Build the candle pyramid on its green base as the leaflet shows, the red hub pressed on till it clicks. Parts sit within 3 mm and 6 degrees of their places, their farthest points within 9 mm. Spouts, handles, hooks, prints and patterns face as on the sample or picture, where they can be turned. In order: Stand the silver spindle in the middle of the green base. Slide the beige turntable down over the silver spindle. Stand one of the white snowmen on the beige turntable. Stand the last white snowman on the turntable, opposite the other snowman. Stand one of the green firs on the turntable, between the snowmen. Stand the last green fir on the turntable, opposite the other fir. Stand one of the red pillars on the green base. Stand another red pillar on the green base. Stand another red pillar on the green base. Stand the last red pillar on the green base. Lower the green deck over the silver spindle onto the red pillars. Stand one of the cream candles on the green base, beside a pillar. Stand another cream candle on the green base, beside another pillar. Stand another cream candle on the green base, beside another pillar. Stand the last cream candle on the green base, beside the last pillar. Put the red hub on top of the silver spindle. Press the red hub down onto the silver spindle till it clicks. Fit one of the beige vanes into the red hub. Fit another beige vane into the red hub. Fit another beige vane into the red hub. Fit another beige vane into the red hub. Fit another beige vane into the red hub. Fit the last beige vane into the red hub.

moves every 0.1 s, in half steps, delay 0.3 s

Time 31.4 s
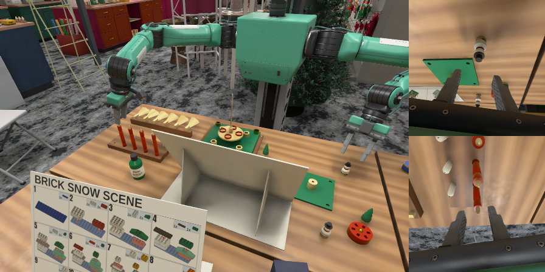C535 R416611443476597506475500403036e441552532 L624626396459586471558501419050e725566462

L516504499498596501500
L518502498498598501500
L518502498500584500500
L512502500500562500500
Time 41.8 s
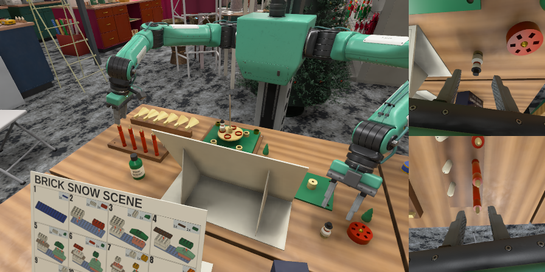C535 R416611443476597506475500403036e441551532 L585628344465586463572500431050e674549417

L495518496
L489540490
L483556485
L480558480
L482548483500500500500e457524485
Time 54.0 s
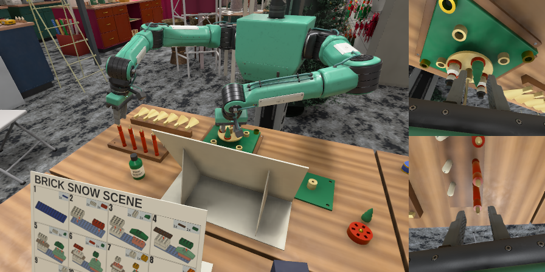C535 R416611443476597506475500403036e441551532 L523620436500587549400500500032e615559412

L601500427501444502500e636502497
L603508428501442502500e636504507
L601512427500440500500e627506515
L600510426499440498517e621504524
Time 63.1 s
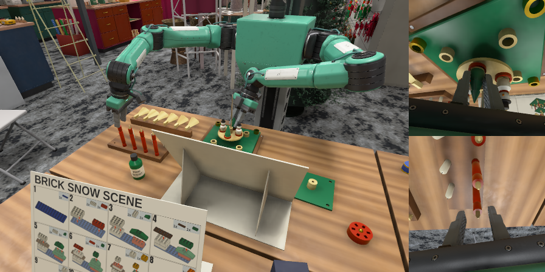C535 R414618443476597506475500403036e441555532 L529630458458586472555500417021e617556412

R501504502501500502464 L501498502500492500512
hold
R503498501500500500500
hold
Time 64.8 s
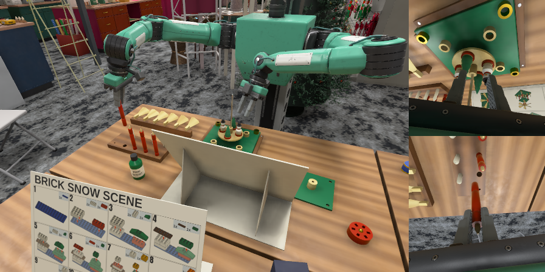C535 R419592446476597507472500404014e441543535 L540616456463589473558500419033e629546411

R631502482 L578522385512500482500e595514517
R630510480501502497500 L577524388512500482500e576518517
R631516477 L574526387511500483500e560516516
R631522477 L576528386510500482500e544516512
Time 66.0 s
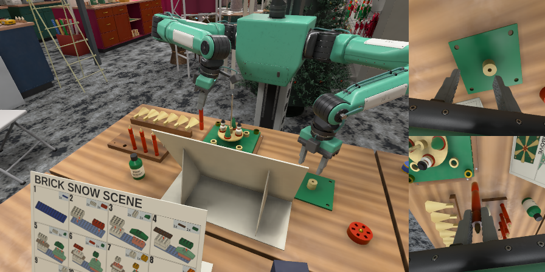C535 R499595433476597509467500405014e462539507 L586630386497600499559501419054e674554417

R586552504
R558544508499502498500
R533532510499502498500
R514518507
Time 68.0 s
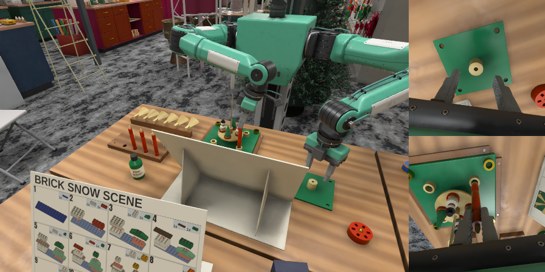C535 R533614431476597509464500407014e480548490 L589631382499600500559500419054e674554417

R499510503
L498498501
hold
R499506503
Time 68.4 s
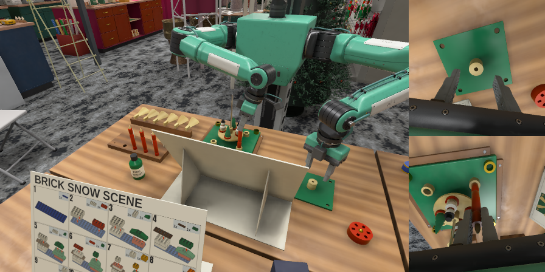C535 R533617431476597509464500407014e480550490 L589631382499600500559500419054e674554417

hold
R499512503500500500500
R498520504
R497524502
R497524502
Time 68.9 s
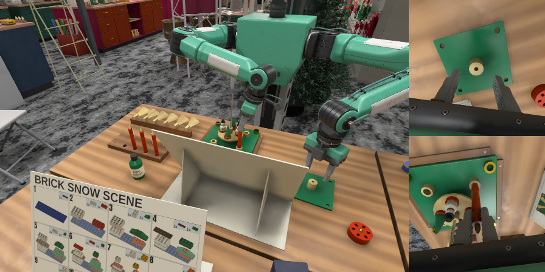C535 R533617431475596509464500407014e480550490 L589631382499600500559500419054e673554416

R498518504
hold
hold
hold
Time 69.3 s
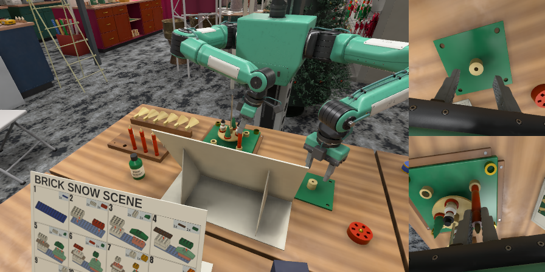C535 R533619431476597510464500407014e480551490 L589631382499600500559500419054e673554416

R499508503
R499500503500500500513
R499498503
hold
hold
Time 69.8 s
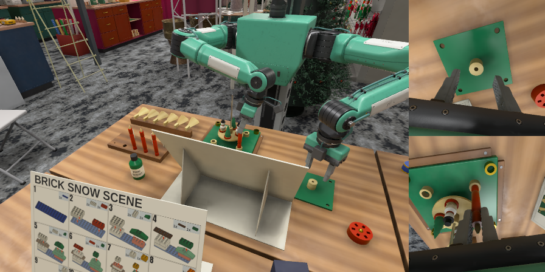C535 R533619431475596509464500407014e480551490 L589631382499600500559500419054e673554416

R501494502
R503486501
R509474499
R515456497
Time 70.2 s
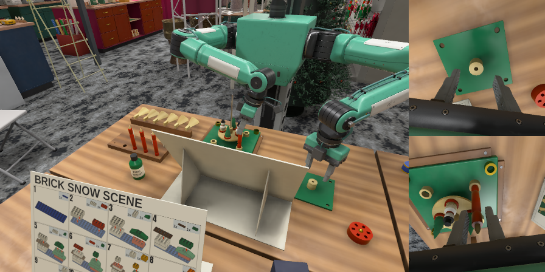C535 R533619431475596510464500407027e480551490 L589631382499600500559500419054e673554416

R515444497
R498438497500502500500
R475440497500504500500
R435452502500508500500
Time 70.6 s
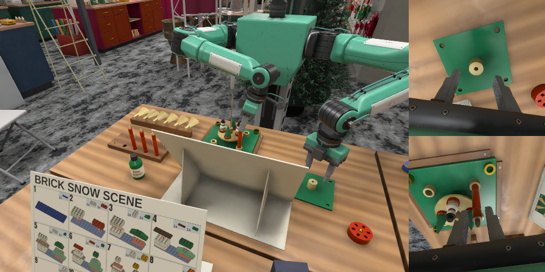C535 R535614431475596510464500407027e482549489 L589631382500600500559500419054e673554417

R397470507500510500500
R378486510500510500500
R373494511500510500509 L499498503
R373498511500510500500
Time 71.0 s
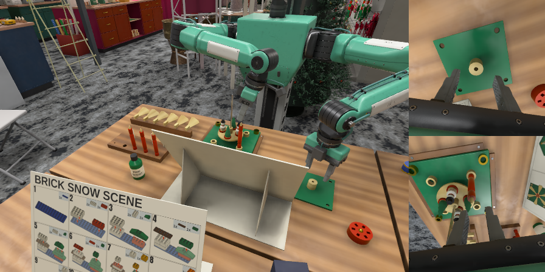C535 R530603430476596510461500408027e479543492 L589631382499600500559500419054e673554416

R373502511500512500500
R373504511500512500500
R372504509498510501500
R372506509498510501500e465506537
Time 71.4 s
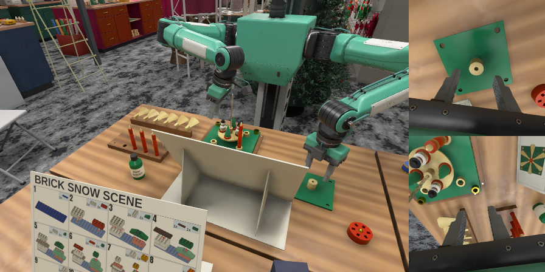C535 R500601432477597512453500412036e462543505 L589631382499600500559500419054e674554417

R375508510500512500500e471506533
R375508510500512500500
R374510508500510500500
R374512508500510500500
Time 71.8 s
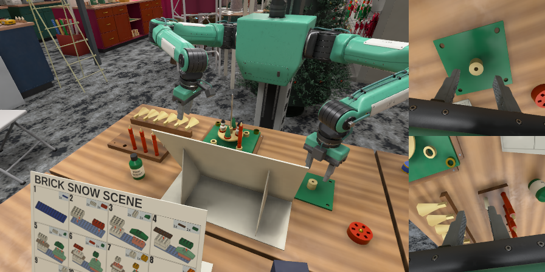C535 R476602433478597514447500415036e455544513 L589631382499600500559500419054e674554417

R377514509498512501500
R393518508498510501500
R409520507498508501500
R437522505500506500500
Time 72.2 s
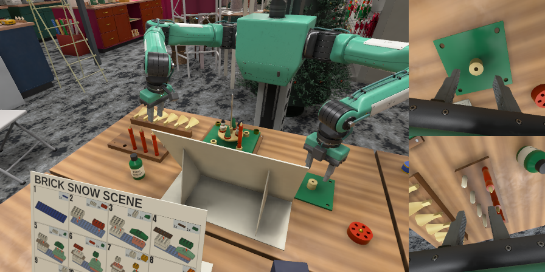C535 R450605434480597516440501420036e450547519 L589631382499600500559500419054e674554417

R462520503501504502500
R485512503
R497502502498502501500
hold
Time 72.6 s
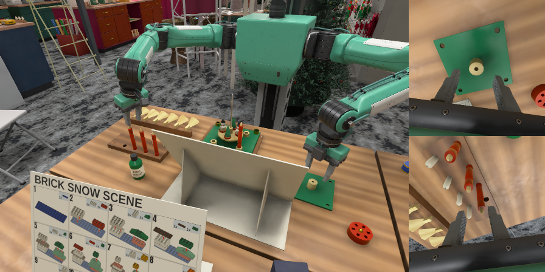C535 R430609435482597517435501424036e449551519 L589631382500600500559500419054e674554417

hold
hold
hold
hold
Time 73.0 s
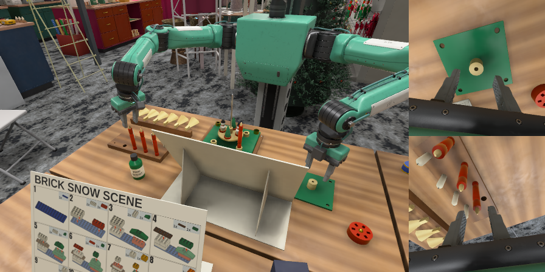C535 R428611435481597517434500425036e449552519 L589631382500600500559500419054e674554417

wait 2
R498510504500514500500
R495522508500526500500
R492540513500524500500
R488550515500516500500
R490546514500508500500
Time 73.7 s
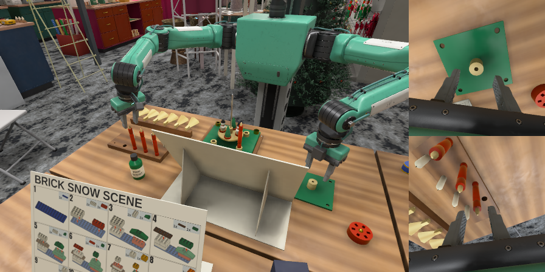C535 R428613435482597518429500429036e449552519 L589631382499600500559500419054e674554417

R494532509500504500500
R499516506
R501508504500500500464
hold
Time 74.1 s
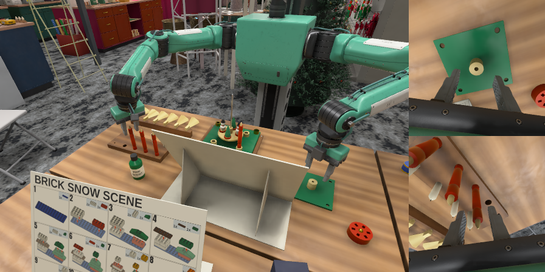C535 R425622438484597520422501437036e449557519 L589631382500600500559500419054e674554417

hold
hold
R501494502
R501470502
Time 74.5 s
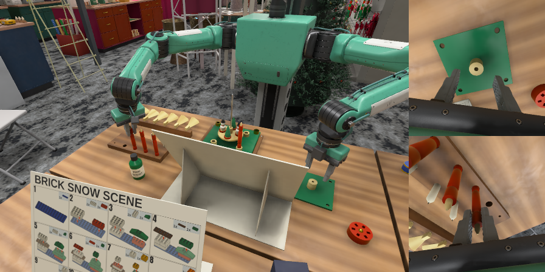C535 R425624438485597520422501437014e448558519 L589631382500600500559500419054e674554417

R502440503
R513414508500508500500
R531404515500518500500
R565410527500534500500
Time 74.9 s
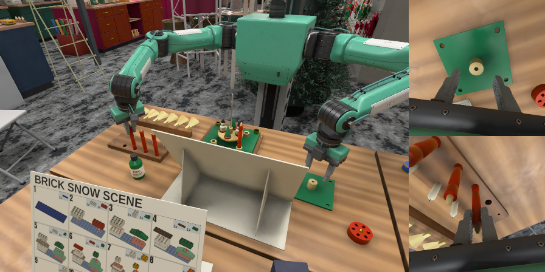C535 R425620438485597520422501437014e448557519 L589631382500600500559500419054e674554417

R594424539500550500500e493460522
R615448542500562500500e493470522
R627470537501564497500e496484512
R633492525501560497500
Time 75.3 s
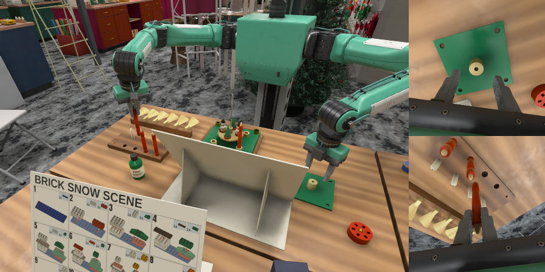C535 R438600443489597523410500457014e446546524 L589631382500600500559500419054e674554417

R635508513502554499500
R636524500502546499500
R635536491501540497500
R633544485499536498500
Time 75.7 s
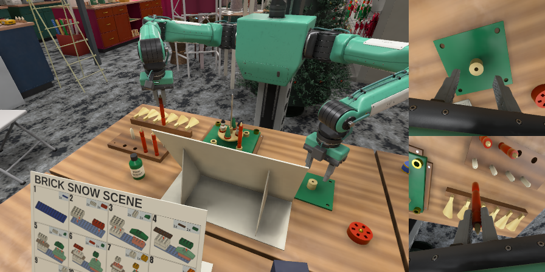C535 R465597448500597525400500499014e446544525 L589631382500600500559500419054e674554417

R626544485499534498500
R613544486499528498500e532516453
R594540491499520498500
R569532496499512498500
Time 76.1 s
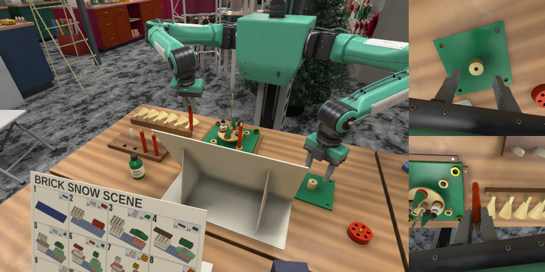C535 R489604445506597525403500523014e450546519 L589631382500600500559500419054e674554417

R542524502
R518510502500502500500
hold
hold
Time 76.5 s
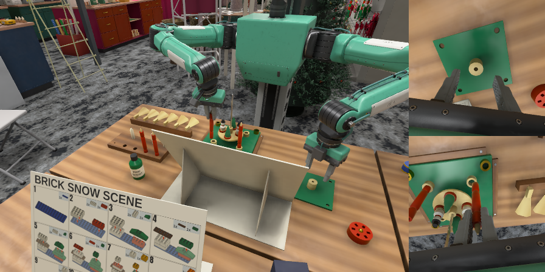C535 R508612443510597524407501536014e456550510 L589631382499600500559500419054e674554417

hold
hold
hold
R498498504
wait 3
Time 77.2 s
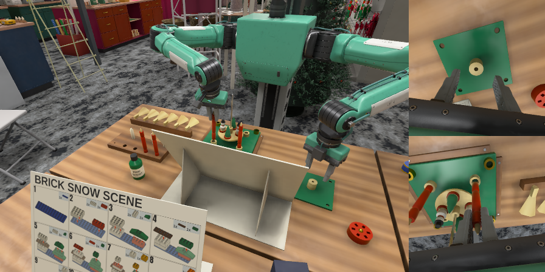C535 R509613443510597524407500536014e456550510 L589631382499600500559500419054e674554417

R498504501499500498500
R497510499
R496514501
R498516501
R499516503
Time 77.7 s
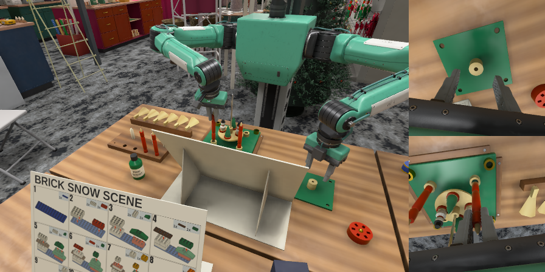C535 R508614443510597524407501536014e456551510 L589631382499600500559500419054e674554417

R499516503500500500500
hold
hold
hold
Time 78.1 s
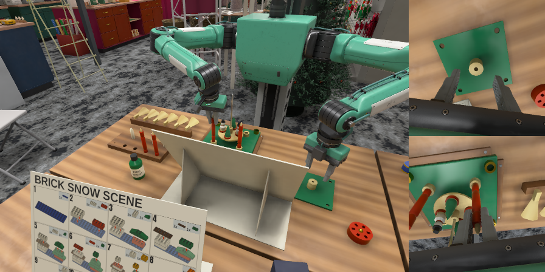C535 R508617443511596524407501536014e456552510 L589631382499600500559500419054e674554417

R499510503
R499518503
R498522504
R499520506
R499514506
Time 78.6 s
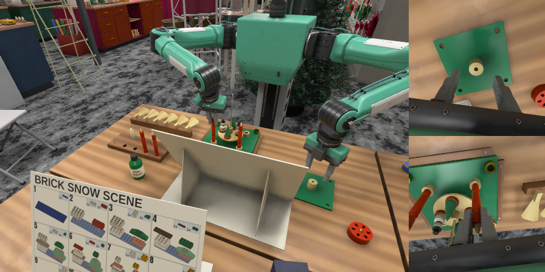C535 R508618443511596524407501536014e456554510 L589631382499600500559500419054e673554416

R501514504
hold
hold
R498506504
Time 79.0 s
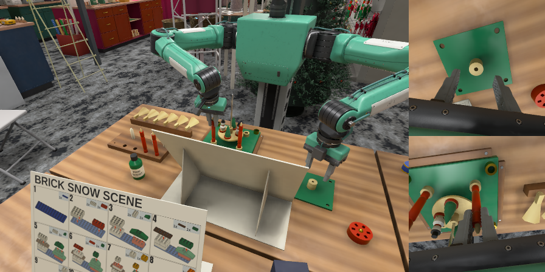C535 R508619443511597524407501536014e456554510 L589631382499600500559500419054e673554416

R499500503499500498513
hold
R499500503
hold
R499494503
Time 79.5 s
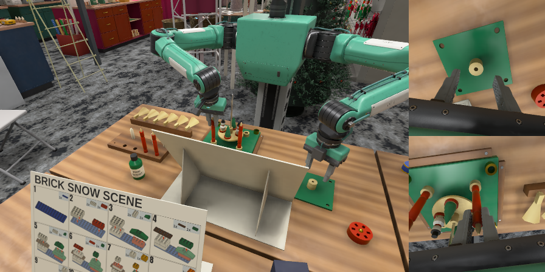C535 R508619443511596524407502536026e456554510 L589631382500600500559500419054e673554416

R499484498
R496472493
R494456487
R487446484
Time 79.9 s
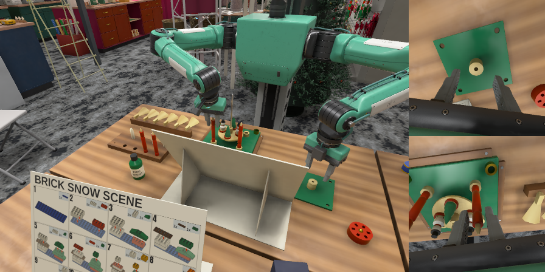C535 R508618443511596524407502536027e456554510 L589631382499600500559500419054e674554417

R465448480500490500500
R437458477500478500509
R402474478498460501500
R374488482498446501500
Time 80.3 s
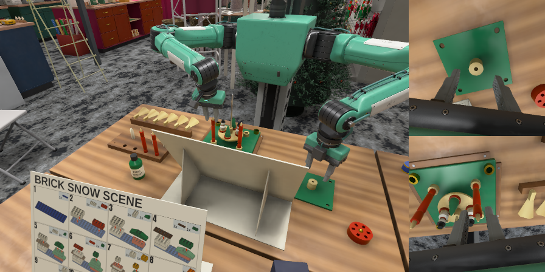C535 R506610440511596524406502535027e457550509 L589631382499600500559500419054e674554417

R358498487499436503500
R355500487499432503500
R358502487499430503500
R358506487499432503500
